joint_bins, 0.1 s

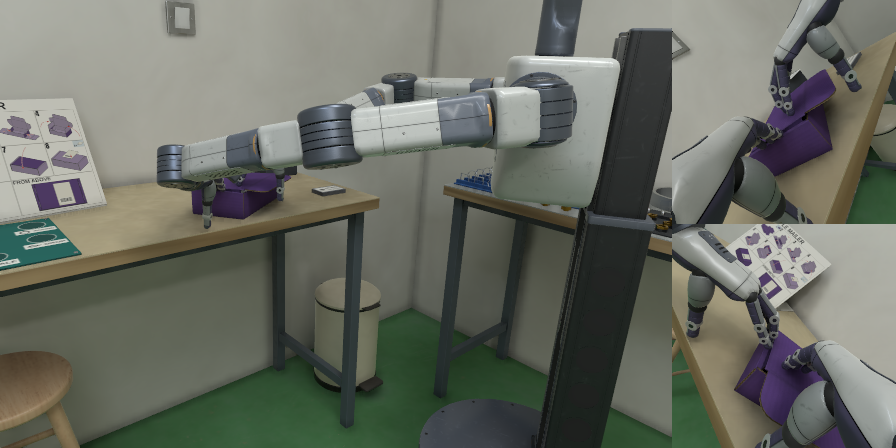R joints 90 9 -102 83 36 -67 87, 662 63 891, 28 2 -96, 96 8 28, 96, tips 15 -12 123, 20 95 127, 4 106 126, -12 107 121, -28 105 102. L joints 82 27 -103 35 -11 62 84, 722 166 867, 15 -44 -89, -24 85 -46, 96, tips 15 12 123, 21 -108 123, 4 -109 124, -13 -107 122, -28 -103 103. Torso joints 617. Camera 98 1114 1186, 31 -90 -31, -94 -34 3

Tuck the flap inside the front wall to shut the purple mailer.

130 127 132 124 141 125 118 255 128 128 128 128 128 128 128 128 128 128 128 128 128 128 128 128 128 128 128 128 128 128 239 128 128 128 128 128 128 128 128 128 128 128 128 128 128 128 128
